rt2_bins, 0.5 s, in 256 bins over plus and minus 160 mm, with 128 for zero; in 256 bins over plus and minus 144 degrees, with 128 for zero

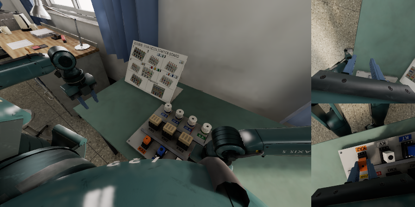R 249 -65 77, -17 3 -99, 22 98 0, 21. L 301 448 173, 2 -1 -100, 98 -21 2, 40. Base. Head 25 47. Camera 102 34 549, 62 29 -73, 42 -91 0

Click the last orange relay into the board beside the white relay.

0 127 127 114 128 128 128 255 128 128 128 128 128 128 163 128 128 128 128 128
